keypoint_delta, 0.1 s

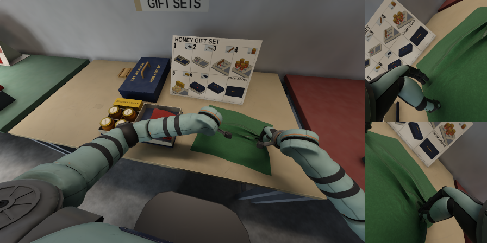R 324 499 242, 0 100 1, 29 -1 96, 0, tips 12 34 104, 17 37 104, 3 39 105. L 102 484 307, 0 100 0, -28 0 -96, 52, tips 13 -7 105, 18 -72 106, 4 -71 105. Base. Camera 512, -3 81 58, 100 4 0

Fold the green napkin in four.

R500504500500500500500500500t503519492i499490495m501494497 L499516501502500502502498502t500501500i500499499m499500499
